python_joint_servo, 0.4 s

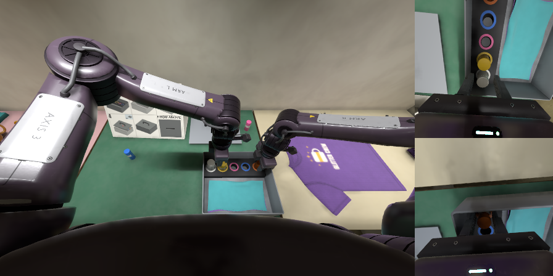R joints 95 54 -121 114 -64 -8 56, 397 -242 58, 0 0 -100, -100 -2 0, 37. L joints 103 1 -114 98 -65 10 96, 396 -52 127, 0 0 -100, -100 0 0, 45. Torso joints 784. Base. Head 0 55. Camera 128 -2 664, 57 0 -82, 0 -100 0
right.servo_j([1.661, 0.950, -2.118, 1.987, -1.110, -0.140, 0.975])
right.gripper.move(0.037)
left.servo_j([1.800, 0.020, -1.982, 1.704, -1.141, 0.169, 1.675])
left.gripper.move(0.045)
torso.move(0.784)
base.move(0.000, 0.000, 0.000)
head.move(-0.001, 0.959)

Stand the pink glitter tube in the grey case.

right.servo_j([1.730, 0.982, -2.074, 2.040, -1.196, -0.089, 1.004])
left.servo_j([1.802, 0.033, -1.983, 1.716, -1.140, 0.166, 1.673])
